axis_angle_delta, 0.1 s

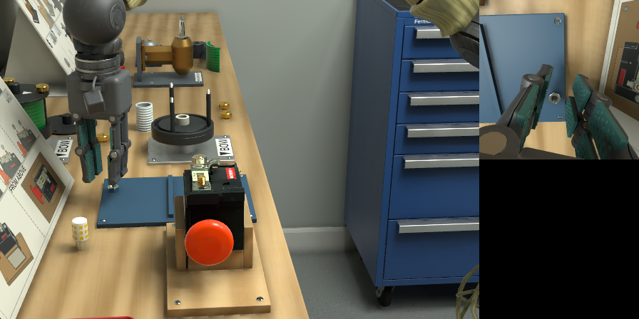R 823 -253 60, 0 1 -100, 74 -68 -1, 27. Camera 1191 810 525, -46 -81 -38, -87 49 0

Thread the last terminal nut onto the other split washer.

position: -0.4 -0.4 -0.2; rotation: 0.05 0.01 1.00 0.2
